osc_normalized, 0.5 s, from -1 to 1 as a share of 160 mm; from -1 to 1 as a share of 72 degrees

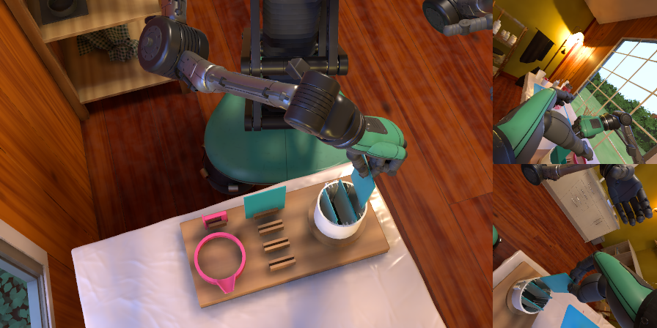R 542 86 991, 25 6 -97, -31 95 -2, 0, tips 15 39 124, 23 53 125, 8 51 126, -10 43 56, -22 41 51. L 439 217 1142, 35 -93 -13, -93 -33 -17, 96, tips 15 12 123, 21 -106 124, 4 -106 125, -13 -107 122, -28 -104 102. Camera 880 -89 1716, -44 -3 -90, 0 100 -3

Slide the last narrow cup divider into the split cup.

[0.000, 0.002, -0.137, -0.001, 0.000, 0.061, 1.00, 0.000, 0.000, 0.000, 0.000, 0.000, 0.000, 0.000, 0.000, 0.000, 0.000, 0.000, 0.000, 0.000, 0.000, 0.000, 0.000, 0.000, 0.000, 0.000, 0.000, 0.000, -1.00, 0.000, 0.000, 0.000, 0.000, 0.000, 0.000, 0.000, 0.000, 0.000, 0.000, 0.000, 0.000, 0.000, 0.000, 0.000]
